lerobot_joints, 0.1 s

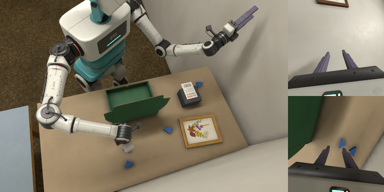R joints 97 51 -104 86 -85 82 -35, 515 -321 945, 0 0 -100, 94 -35 0, 54. L joints 59 0 5 74 77 60 -35, 611 492 1375, 20 88 43, -12 -41 90, 54. Torso joints 398. Base. Camera 625 -437 1959, -19 36 -91, 76 64 10
{"right_j1.pos": 97.2, "right_j2.pos": 51.2, "right_j3.pos": -104.0, "right_j4.pos": 86.0, "right_j5.pos": -84.8, "right_j6.pos": 82.1, "right_j7.pos": -35.5, "right_grip.pos": 42, "left_j1.pos": 58.7, "left_j2.pos": -0.2, "left_j3.pos": 4.7, "left_j4.pos": 74.0, "left_j5.pos": 76.8, "left_j6.pos": 59.7, "left_j7.pos": -34.6, "left_grip.pos": 42, "t1.pos": 397.7, "forward.pos": 0.0, "left.pos": 0.0, "turn_left.pos": 0.0}

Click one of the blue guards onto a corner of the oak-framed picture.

{"right_j1.pos": 96.7, "right_j2.pos": 49.7, "right_j3.pos": -103.6, "right_j4.pos": 81.1, "right_j5.pos": -84.2, "right_j6.pos": 82.5, "right_j7.pos": -38.8, "right_grip.pos": 42, "left_j1.pos": 57.9, "left_j2.pos": -0.7, "left_j3.pos": 5.0, "left_j4.pos": 74.2, "left_j5.pos": 76.8, "left_j6.pos": 57.8, "left_j7.pos": -42.0, "left_grip.pos": 42, "t1.pos": 397.7, "forward.pos": 0.0, "left.pos": 0.0, "turn_left.pos": 0.0}
